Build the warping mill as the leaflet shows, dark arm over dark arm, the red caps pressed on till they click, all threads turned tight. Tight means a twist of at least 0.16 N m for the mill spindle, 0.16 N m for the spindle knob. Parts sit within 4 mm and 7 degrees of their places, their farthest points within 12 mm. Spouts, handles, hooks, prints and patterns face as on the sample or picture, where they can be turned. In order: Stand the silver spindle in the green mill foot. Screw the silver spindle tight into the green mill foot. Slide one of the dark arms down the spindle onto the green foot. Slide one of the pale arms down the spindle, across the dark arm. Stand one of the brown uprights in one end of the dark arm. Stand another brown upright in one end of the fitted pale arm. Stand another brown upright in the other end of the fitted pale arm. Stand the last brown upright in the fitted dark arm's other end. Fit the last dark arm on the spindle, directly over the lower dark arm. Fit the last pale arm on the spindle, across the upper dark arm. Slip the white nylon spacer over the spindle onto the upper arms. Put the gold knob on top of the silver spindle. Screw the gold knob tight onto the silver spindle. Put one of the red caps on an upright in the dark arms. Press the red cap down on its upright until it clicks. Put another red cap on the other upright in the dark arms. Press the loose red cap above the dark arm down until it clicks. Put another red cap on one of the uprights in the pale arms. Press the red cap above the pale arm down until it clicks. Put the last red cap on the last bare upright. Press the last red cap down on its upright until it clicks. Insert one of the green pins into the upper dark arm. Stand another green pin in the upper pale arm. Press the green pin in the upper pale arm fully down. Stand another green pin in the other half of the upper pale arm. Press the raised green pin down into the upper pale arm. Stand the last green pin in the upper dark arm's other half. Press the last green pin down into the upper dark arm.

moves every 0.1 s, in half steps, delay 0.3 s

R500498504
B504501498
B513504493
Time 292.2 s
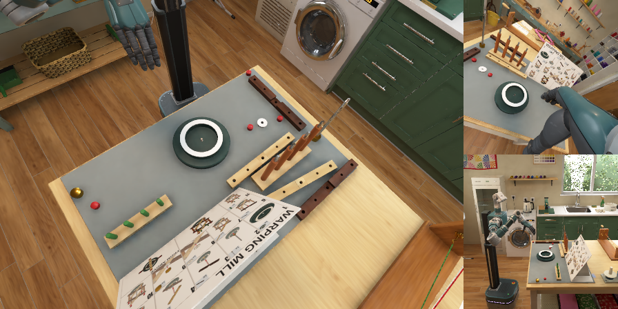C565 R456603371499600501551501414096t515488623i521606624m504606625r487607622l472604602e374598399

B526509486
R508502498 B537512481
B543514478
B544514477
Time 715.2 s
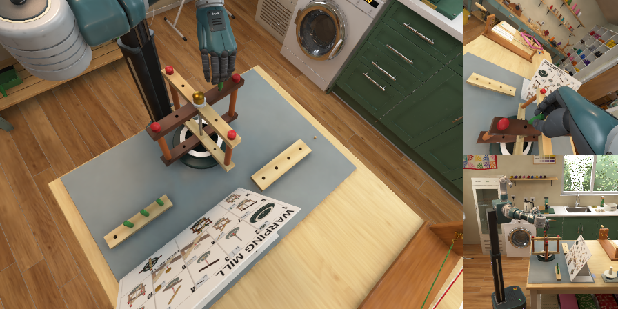C565 R505604355501600490533491406005t515537625i522557626m504556625r487569622l472571609e441557322

hold
hold
R500502502
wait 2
R498498504
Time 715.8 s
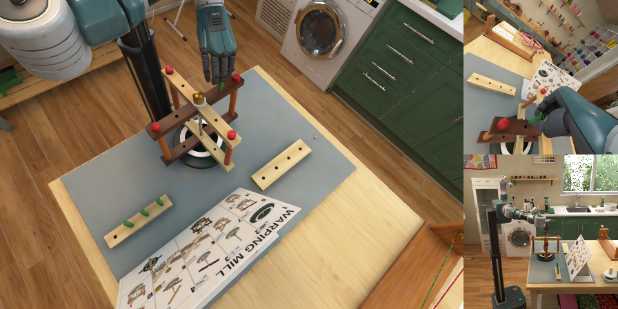C565 R505604355501600491534491406005t515537625i522557626m504556625r487569622l472571609e441557322

hold
R498498504504500498500
R498498502510500498500
R498500502512500498500
R498502502512500496500
hold
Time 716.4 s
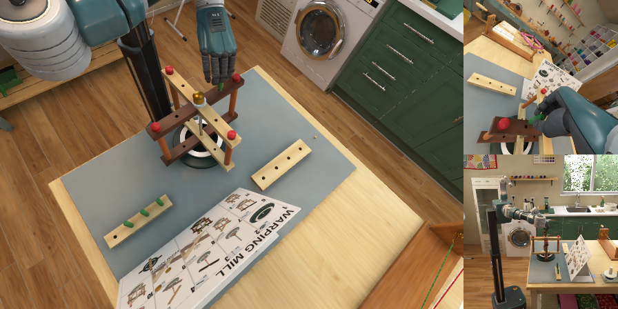C565 R505604355501600492534492406005t515537625i522557626m504556625r487569622l472571609e440557322

hold
R500500504
R500500504
hold
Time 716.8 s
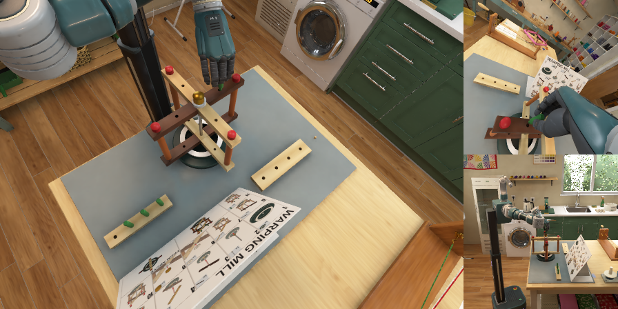C565 R505604355503600499533498406005t515537625i522557626m504556625r487569622l472571609e436557322

R498500504
R498502504
R500504504
R500504504
R498504504
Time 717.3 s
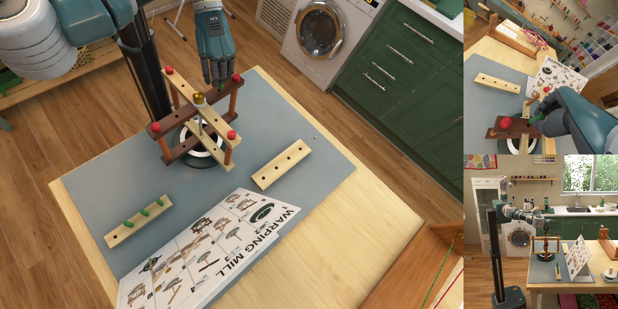C565 R505605355503600499533498406005t515537625i522557626m504556625r487569622l472571609e436557322

R498504502
R498506502
R498508504
R498510504t497502499i499499500m500499500
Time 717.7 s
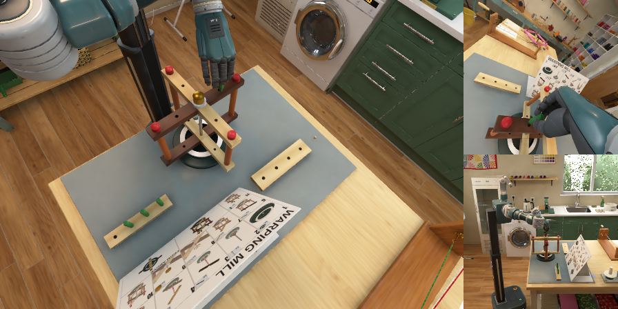C565 R505606355503600499533498406005t515537625i522557626m504556625r487569622l472571609e436557322

R500514502t496503498i499498499
R500516502t496505497
R498512504t498508496i499497498
Rt499511496i499496498m500497498
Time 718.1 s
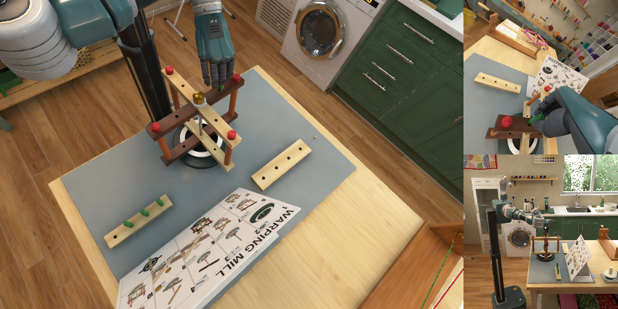C565 R505606355504600499533498406005t515536625i521557626m504556625r487569622l472571609e436557322

Rt500514496i500495498m500495498
Rt501517496i500494499m500493497
hold
Ri500498500m501497499
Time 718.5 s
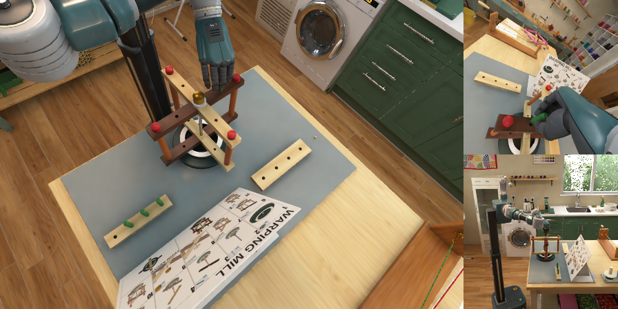C565 R505608355503600499533498406006t512536623i520557625m504558626r487569622l472571609e436558322

R498502502i500497499m502494498
R498498502i500495498m502491496
R500494502i500491497m502489496
R500490504m501488495
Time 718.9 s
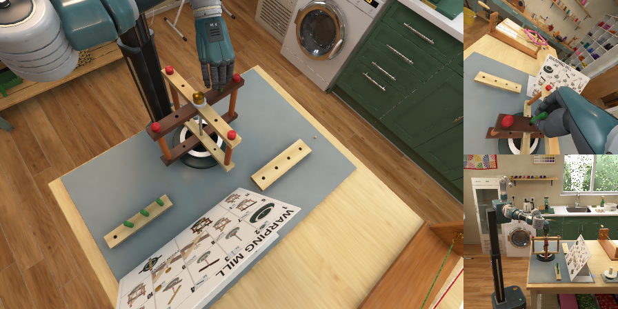C565 R505608355504600499533498406004t513539624i521558626m503559627r487569622l472571609e436558322

R498486504
R498486504i499493498
hold
hold
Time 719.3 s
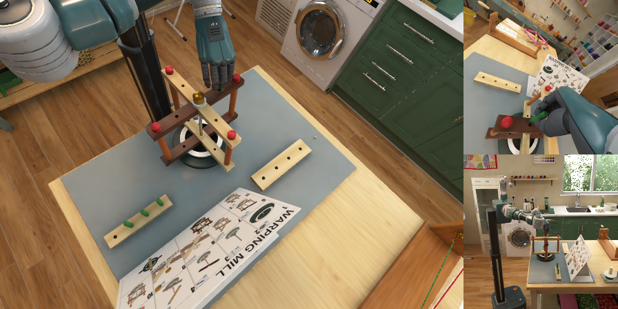C565 R505607355503600499533498406004t512540624i522557626m505561627r487569622l472571609e436558322

hold
R498500504498500502500
R498504506494500504500
R498508506492500504500
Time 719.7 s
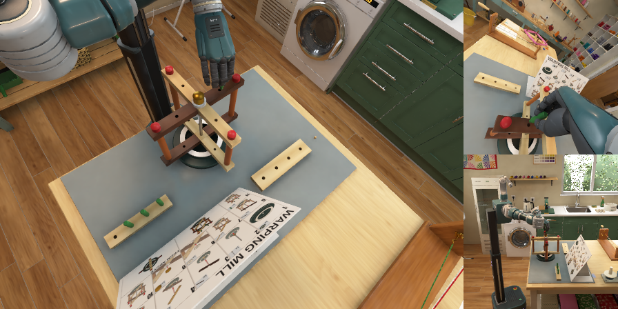C565 R505605355503600499533498406004t512539624i522557626m505560627r487569622l472571609e436557322

R498510506492500504500
R498508506
hold
hold
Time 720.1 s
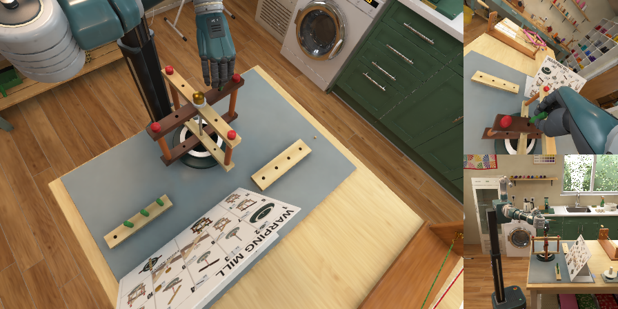C565 R505607355501600495534495406004t512539624i522557626m505560627r487569622l472571609e438558322

R498498502
hold
hold
hold
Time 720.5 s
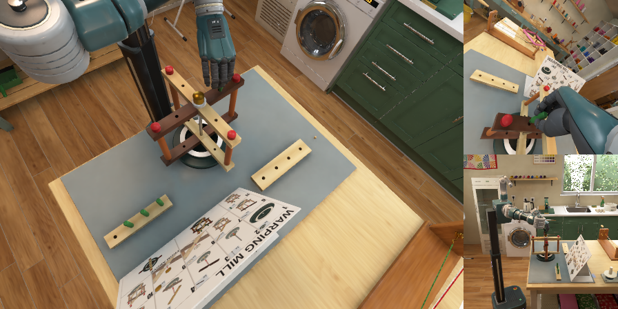C565 R504608356500600494534495406004t512539624i522557626m505560627r487569622l472571609e440559322

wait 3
R498502502
hold
R498504504
R500504504
R500506504
